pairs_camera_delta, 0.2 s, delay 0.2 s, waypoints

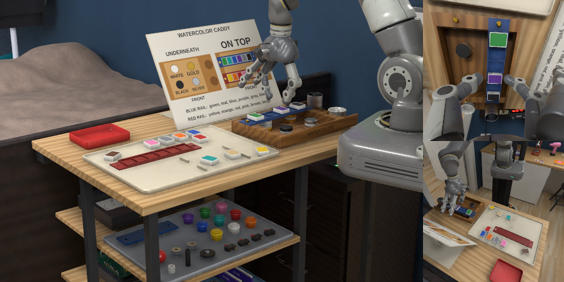R 190 -134 2027, -1 94 35, -65 -28 71, 45, tips 0 -35 176, 30 120 160, 0 33 179, -30 121 161. Camera 639, -1 -95 -33

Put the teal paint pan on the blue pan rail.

position x=-57 y=+29 z=-79 rotation rx=-0.2 ry=+1.2 rz=+0.2 grip=+1 thumb thumb_x=+0 thumb_y=+0 thumb_z=+0 index index_x=+0 index_y=+4 index_z=-3 middle middle_x=+0 middle_y=+0 middle_z=+0 ring ring_x=+0 ring_y=+3 ring_z=-3
